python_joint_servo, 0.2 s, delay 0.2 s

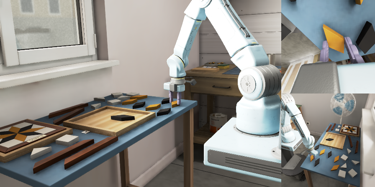R joints 28 33 7 121 -16 29 -96, 456 -165 802, 1 0 -100, 96 -27 1, 38. Torso joints 441. Camera -136 1040 1146, 54 -81 -22, -83 -55 -4
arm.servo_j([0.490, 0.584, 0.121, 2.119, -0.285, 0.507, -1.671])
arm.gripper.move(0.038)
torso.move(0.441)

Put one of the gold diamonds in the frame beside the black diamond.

arm.servo_j([0.494, 0.570, 0.125, 2.116, -0.287, 0.527, -1.679])
arm.gripper.move(0.034)
